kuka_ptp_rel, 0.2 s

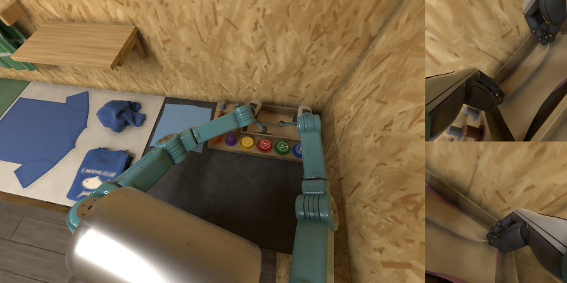R joints 77 4 -41 42 19 -53 25, 778 -128 40, 18 1 -98, 98 5 18, 0, tips 16 43 123, 27 49 125, 4 49 124. L joints 74 5 -57 60 15 -68 51, 723 57 39, 17 1 -98, -98 -5 -18, 0, tips 16 -44 122, 24 -53 125, 5 -53 123. Torso joints 215. Base. Camera 188 -53 781, 40 26 -88, 46 -89 -6

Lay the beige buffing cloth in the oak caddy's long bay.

R: PTP_REL {A1 0.05, A2 -0.03, A3 0.00, A4 -0.11, A5 0.10, A6 -0.15, A7 -0.17}
R: GRIP(0.3)
